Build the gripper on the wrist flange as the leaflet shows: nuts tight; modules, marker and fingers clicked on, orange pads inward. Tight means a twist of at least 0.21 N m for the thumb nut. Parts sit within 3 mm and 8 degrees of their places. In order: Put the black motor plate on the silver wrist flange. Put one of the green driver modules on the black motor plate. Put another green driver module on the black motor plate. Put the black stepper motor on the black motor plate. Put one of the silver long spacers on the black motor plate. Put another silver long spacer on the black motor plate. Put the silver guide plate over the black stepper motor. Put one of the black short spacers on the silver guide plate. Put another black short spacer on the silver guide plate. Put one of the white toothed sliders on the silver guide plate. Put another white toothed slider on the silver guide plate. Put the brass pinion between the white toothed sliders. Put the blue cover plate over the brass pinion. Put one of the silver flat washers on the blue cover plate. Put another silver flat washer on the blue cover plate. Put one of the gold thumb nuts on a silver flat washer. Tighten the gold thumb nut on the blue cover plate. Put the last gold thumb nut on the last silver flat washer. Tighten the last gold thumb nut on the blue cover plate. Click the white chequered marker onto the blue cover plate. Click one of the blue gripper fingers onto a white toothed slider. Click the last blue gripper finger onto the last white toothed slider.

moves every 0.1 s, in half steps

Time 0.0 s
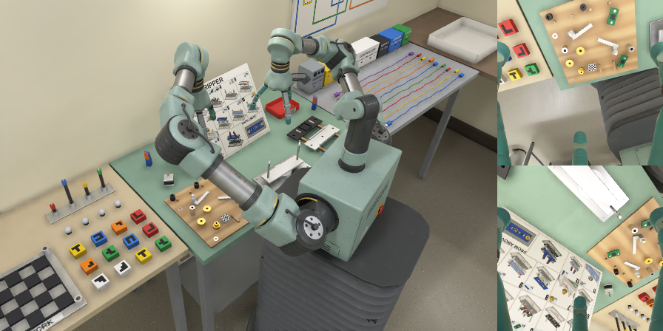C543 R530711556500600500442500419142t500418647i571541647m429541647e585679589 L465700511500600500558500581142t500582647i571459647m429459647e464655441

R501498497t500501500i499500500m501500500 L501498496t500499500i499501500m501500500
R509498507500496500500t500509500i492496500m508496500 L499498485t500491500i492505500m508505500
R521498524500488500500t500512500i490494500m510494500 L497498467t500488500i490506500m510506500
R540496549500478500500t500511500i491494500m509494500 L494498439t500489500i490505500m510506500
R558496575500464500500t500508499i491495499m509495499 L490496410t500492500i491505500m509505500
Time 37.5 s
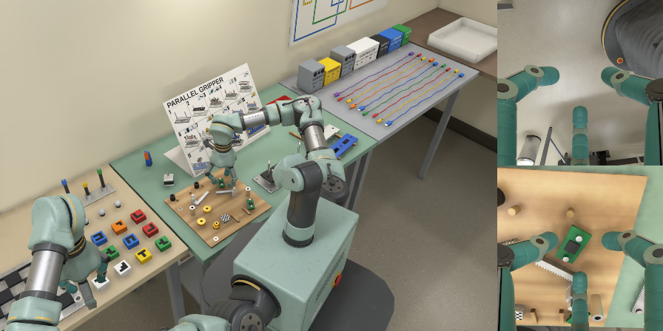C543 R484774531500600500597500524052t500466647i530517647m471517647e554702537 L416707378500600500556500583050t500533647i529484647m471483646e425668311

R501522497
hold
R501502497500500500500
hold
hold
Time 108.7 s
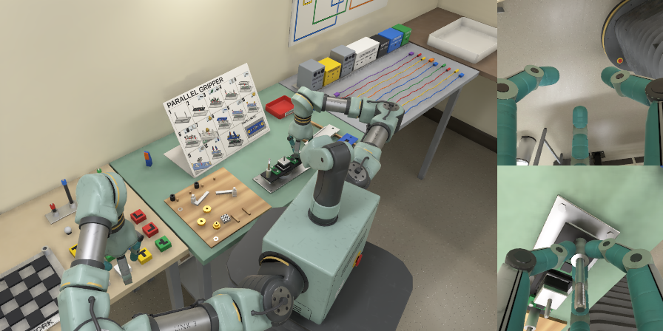C543 R555765561501600501566500425012t500486646i513507646m487507646e621707537 L432707393500600500556500583050t500533647i529484647m471483646e440668326

hold
Rt500507497i493495496m507495496
Rt500502499i498498499m502498499
Rt500499500i501500500m499500500
Rt500498500i502501500m498501500
Rt500497500i503502500m497502500
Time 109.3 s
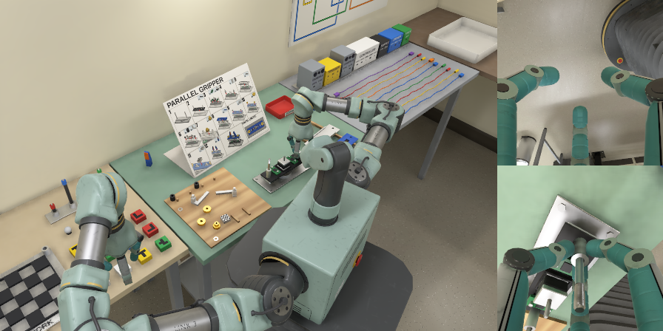C543 R555765561501600501566500425016t500484647i514508646m486508646e621707537 L432707393500600500556500583050t500533647i529484647m471483646e440668326

Rt500496500i504502500m496502500
Rt500493500i505503500m495503500
hold
hold
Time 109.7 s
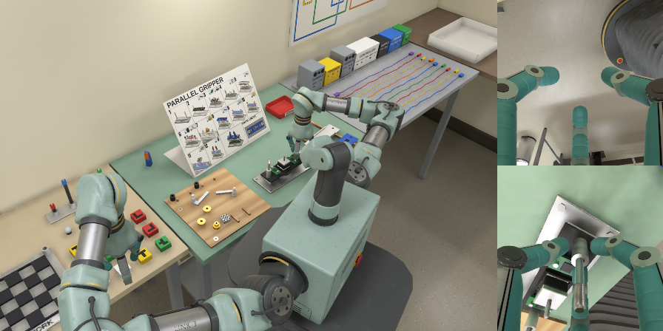C543 R555765561501600501566500425027t500478647i518510646m481511646e621707537 L432707393500600500556500583050t500533647i529484647m471483646e440668326

hold
R501494497
R506478498
R516462499
R547452501500498500500e529518479
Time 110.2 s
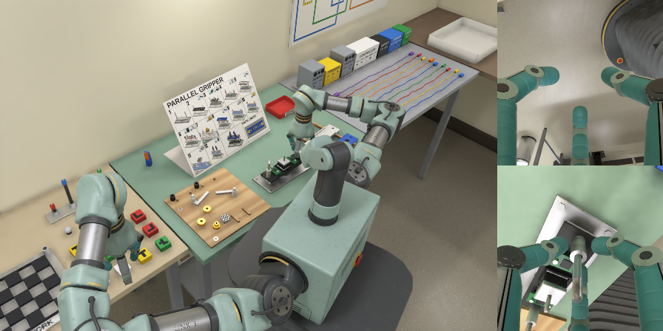C543 R556762561501600501566500425029t500477647i519511646m480511646e621707537 L432707393500600500556500583050t500533647i529484647m471483646e440668326

R580454506500494500500e548534462
R612468529500492500500
R629482555500492500500
R623492593500492500500
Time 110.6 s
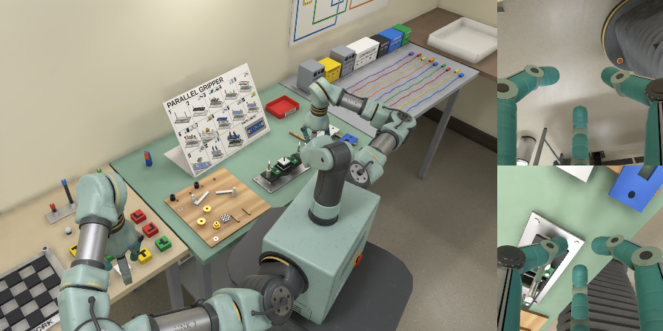C543 R571758566500600501569500427029t500477647i520511646m480511646e629712531 L432707392500600500556500583050t500533647i529484647m471483646e440668326

R608498623500492500500
R584500640500492500500
R566508640500492500500
R550518625502492499500
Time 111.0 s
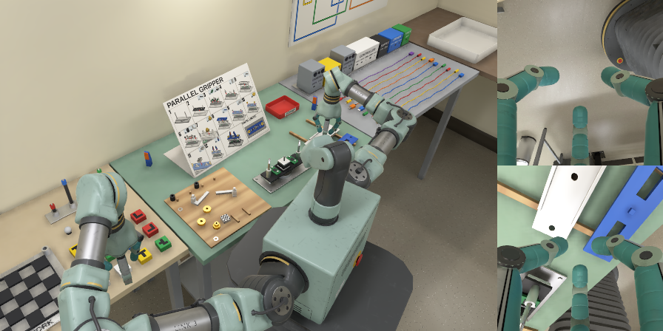C543 R584759586500600499572500430029t500477647i520511646m480511646e629710531 L432707393500600500556500583050t500533647i529484647m471483646e440668326

R538530603502494499500
R527536571
R516540545502496499500
R508528523
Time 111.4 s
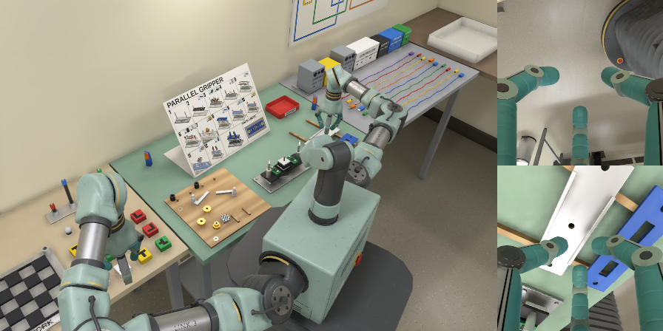C543 R588764597500600499573500432029t500477647i520511646m480511646e623707536 L432707393500600500556500583050t500533647i529484647m471483646e440668326

hold
hold
R499500498502500499500
hold
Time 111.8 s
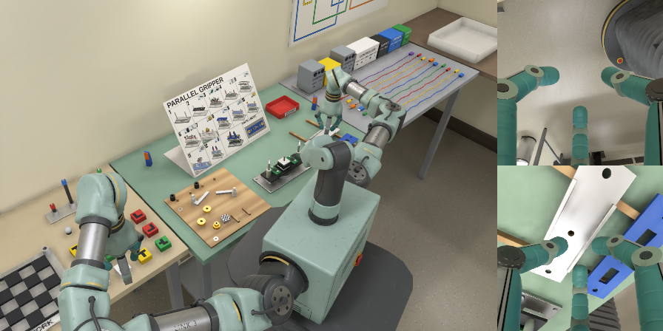C543 R588766598500600500574500432029t500477647i520511646m480511646e622707536 L432707393500600500556500583050t500533647i529484647m471483646e440668326

hold
R501496497
Rt500496500i504503500m496502500
Rt500487500i511507500m489507500
Rt500480500i518511500m482511500
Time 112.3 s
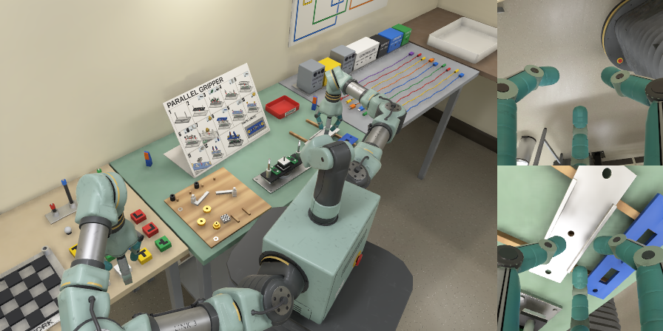C543 R588766598500600500574500432037t500473647i523513646m477513646e622707536 L432707393500600500556500583050t500533647i529484647m471483646e440668326

Rt500475500i523513500m477513500
Rt500481500
Rm489506500
hold
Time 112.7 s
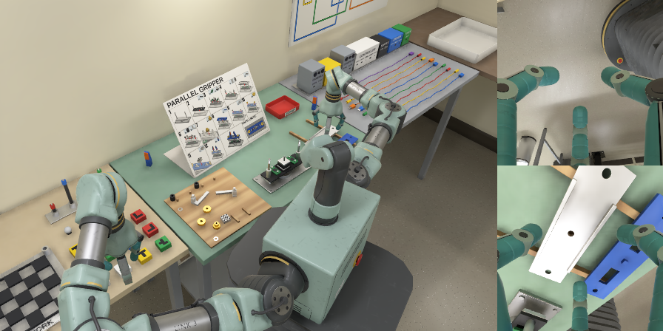C543 R588766598500600500574500432087t500448647i544525647m456525647e622707536 L432707393500600500556500583050t500533647i529484647m471483646e440668326

Rt500499500
R501498497
R501510497
R501524497
R501540497
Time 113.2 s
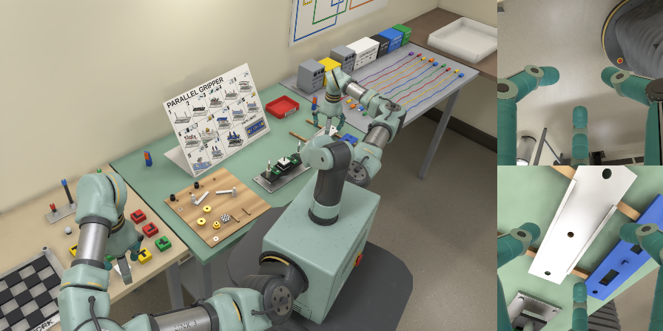C543 R588767598500600500574500432089t500447647i545526646m454526647e622707536 L432707393500600500556500583050t500533647i529484647m471483646e440668326

R499546498
R499542498
R499534498
R501520496
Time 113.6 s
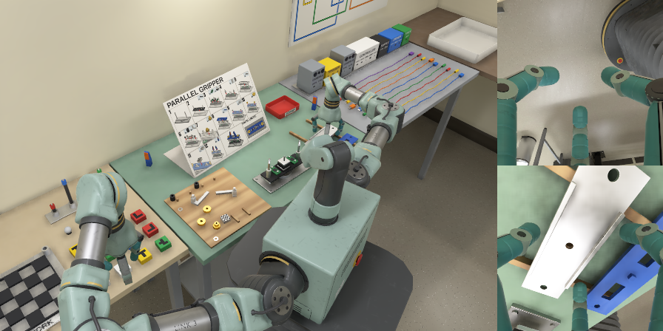C543 R588774598500600500574500432089t500447647i545526646m454526647e621707537 L432707393500600500556500583050t500533647i529484647m471483646e440668326

R501510496
hold
hold
hold
Rt500504500i496498500m504498500
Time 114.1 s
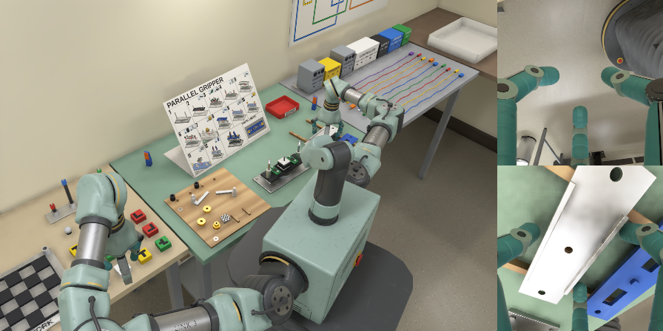C543 R588776598500600500574500432089t500447647i545526646m454526647e621707537 L432707393500600500556500583050t500533647i529484647m471483646e440668326

Rt500505500
Ri496497500m504498500
Rt500505500i496497500m504498500
Rt500505500i496497500m504498500
Rt500499500i496498500m504498500
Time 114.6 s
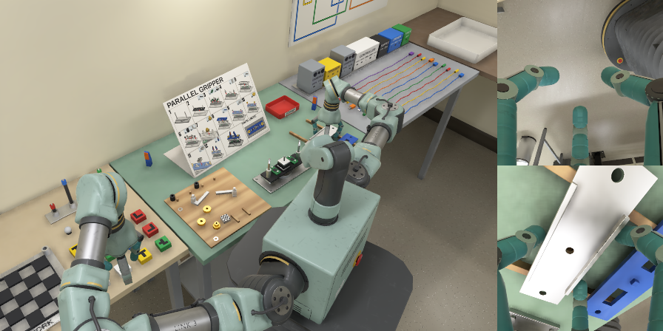C543 R588776598500600500574500432077t500453647i540523647m460523647e621707537 L432707393500600500556500583050t500533647i529484647m471483646e440668326

Rt500498500i500501500m504497500
Ri501500500m504497500
Rm504497500
Rm504497500
Rt500504499i496498499m503498499
Rt500507499i491495499m507496498
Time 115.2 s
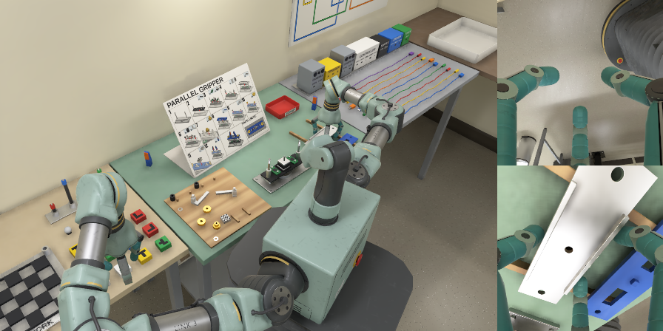C543 R588776598500600500574500432073t500452647i539522646m465521647e622707537 L432707393500600500556500583050t500533647i529484647m471483646e440668326

Rt500510498i487493498m511493497
Ri490494499
Rt500512498i492493498m509492498
Rt500513499i495493499m506492499
Rt500512499i496493499
Rm504491499
hold
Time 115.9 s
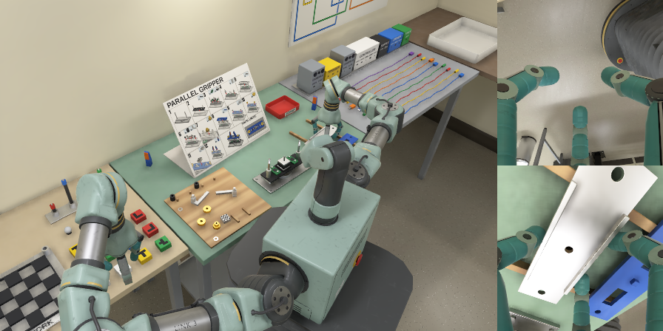C543 R588776598500600500574500432064t500453647i532521646m470520646e621707537 L432707393500600500556500583050t500533647i529484647m471483646e440668326

R501486497i497492499m504490498
R499466498
R499438496500502500500
R493406492
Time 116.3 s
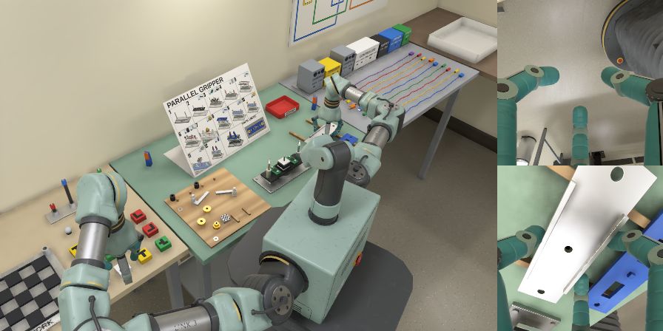C543 R588771598500600500573500432064t500452647i532520646m470519646e622707537 L432707393500600500556500583050t500533647i529484647m471483646e440668326

R482380479500504500500i498492498m503491498
R467362459500504500500e501496497
R445364432500506500500e501496497
R421380407500508500500i499492499m502490498
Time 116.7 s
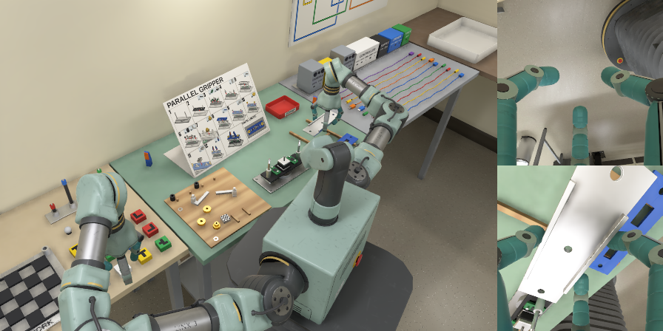C543 R583753592500600500572500431064t500452647i532519646m470519646e623706536 L432707393500600500556500583050t500533647i529484647m471483646e440668326

R403406385500508500500
R390436371500508500500
R383460363
R379480358497506499500
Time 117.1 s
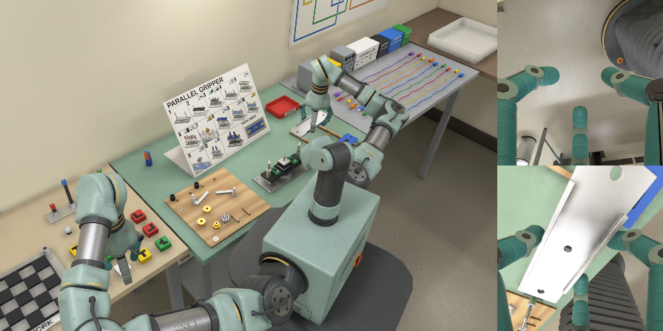C543 R569743577500600501570501428065t500452647i532519646m470519646e623705536 L432707393500600500556500583050t500533647i529484647m471483646e440668326

R381490359497506499500
R388496365498506501500
R401500378498506501500
R415504394e450472528 Le499498503
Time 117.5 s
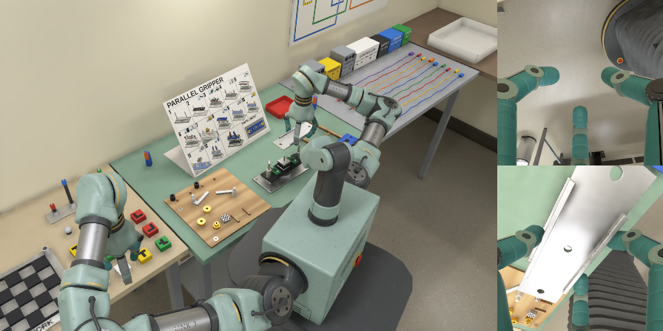C543 R551743555501600501567500426065t500452647i532519646m470518646e617703539 L432707393500600500556500583050t500533647i529484647m471483646e440668326

R432512414498504501500
R451518437
R469520458
R483514476498502501500
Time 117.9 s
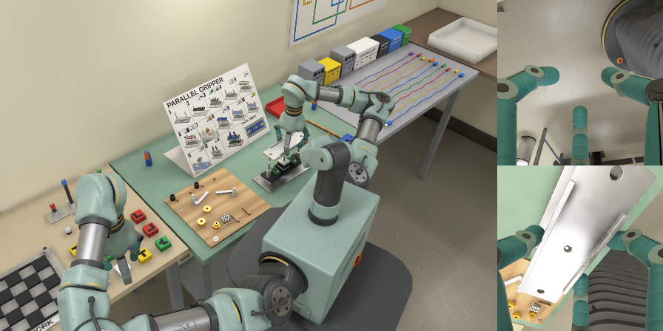C543 R543746546501600501566500425065t500452647i532519646m470518646e612700542 L432707392500600500556500583050t500533647i529484647m471483646e440668326

hold
hold
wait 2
R501498497
R502500499501500502500
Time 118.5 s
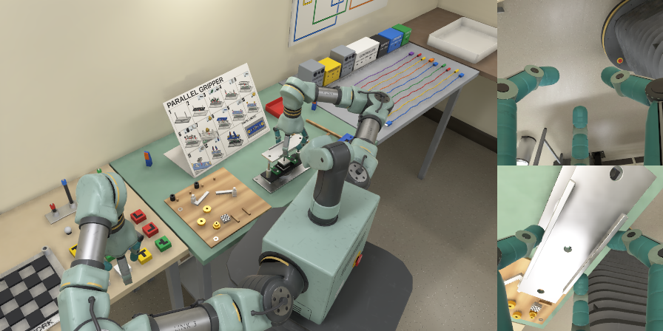C543 R542746545501600500566499425065t500452647i532519646m470518646e611700542 L432707393500600500556500583050t500533647i529484647m471483646e440668326

R502504499501498502500
R502508499
R502510499i500492499m502491498
R502512499501500502500
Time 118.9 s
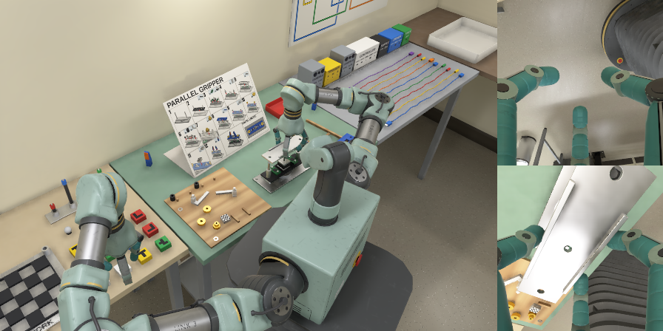C543 R542748545500600500566500425065t500452647i532519646m470518646e612700542 L432707393500600500556500583050t500533647i529484647m471483646e440668326

R501512497
R501512497
R501514497
R501514497
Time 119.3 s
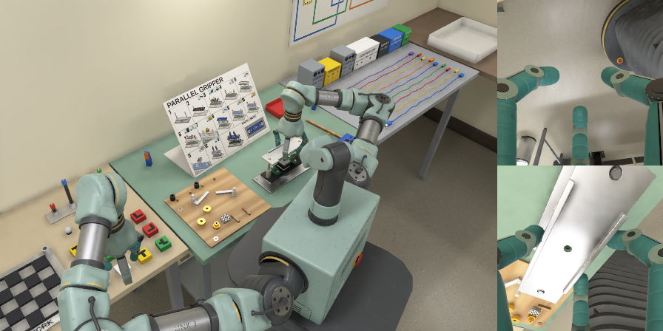C543 R542750545499600500566500425065t500452647i532519646m470518646e612701542 L432707393500600500556500583050t500533647i529484647m471483646e440668326

R501512497
R501508497
hold
hold
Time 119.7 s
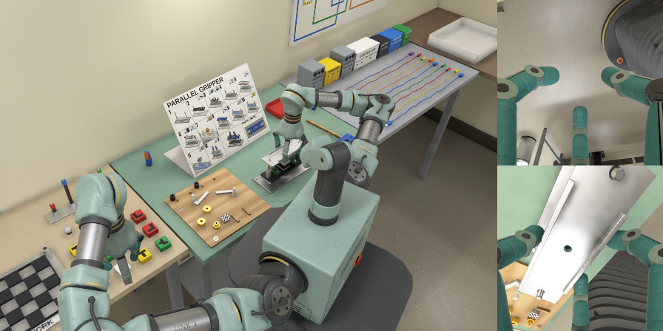C543 R542752545499600500566500425065t500452647i532519646m470518646e613702542 L432707393500600500556500583050t500533647i529484647m471483646e440668326

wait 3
R499498498
R499500498499500498500
R499502498
R499504498
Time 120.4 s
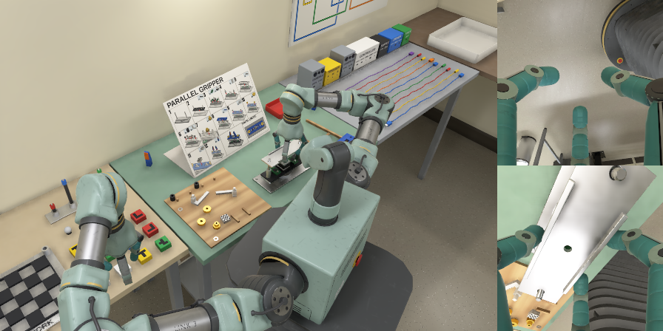C543 R542753545500600500566500425065t500452647i532519646m470518646e612702542 L432707393500600500556500583050t500533647i529484647m471483646e440668326

hold
R501504497
R501508497
R501512497
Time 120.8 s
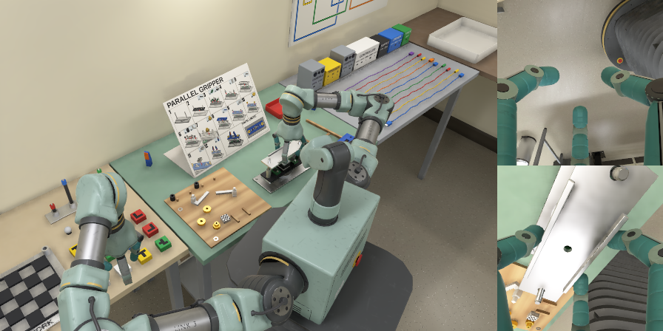C543 R542754545500600500566500425064t500452647i532519646m470518646e612702542 L432707392500600500556500583050t500533647i529484647m471483646e440668326

R501514497
R502514499
R502512499
R501512497
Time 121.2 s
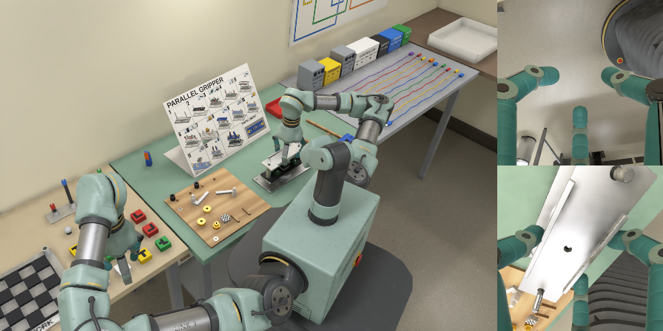C543 R542757545500600500566499425065t500452647i533519646m470518646e612702542 L432707393500600500556500583050t500533647i529484647m471483646e440668326

R501512497
R501512497
R501512497
R501514497
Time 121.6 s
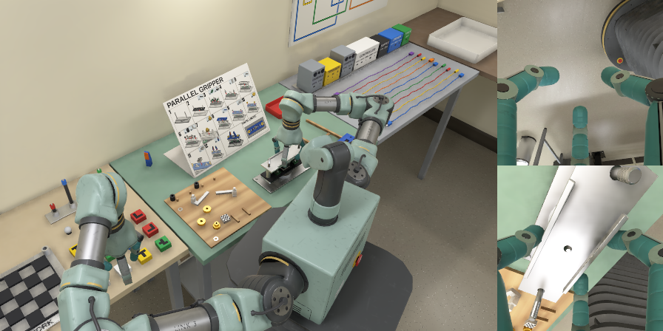C543 R542759545500600500566499425065t500452647i533519646m470518646e612703542 L432707393500600500556500583050t500533647i529484647m471483646e440668326

R501514497
R501512497
hold
hold
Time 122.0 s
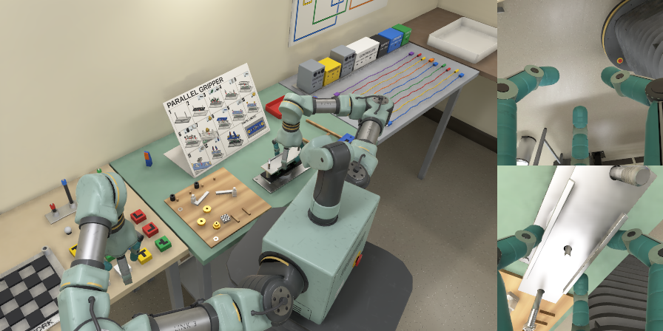C543 R542761545500600500566499425065t500452647i533519646m470518646e612703542 L432707393500600500556500583050t500533647i529484647m471483646e440668326

hold
R501498497t500512498i499495499m503495499
Rt500505500i500497500m501497500
Rt500499500i501500500m499500500
Rt500498500i502501500m498500500
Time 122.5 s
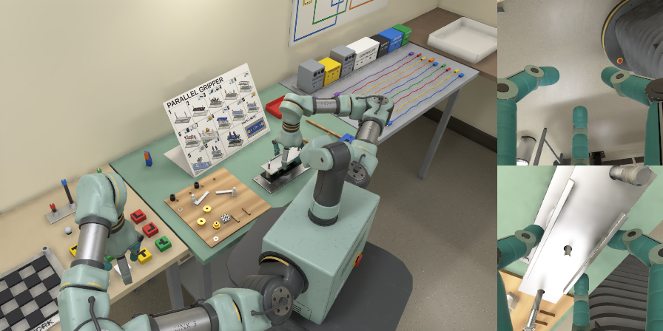C543 R542761545500600500566500425066t500451647i533519646m470519646e613703542 L432707393500600500556500583050t500533647i529484647m471483646e440668326

R500498500t500497500i503501500m497501500
R500498500t500497500i504502500m496502500
Rt500492499i512506500m485507500
Rt500494500m485507501
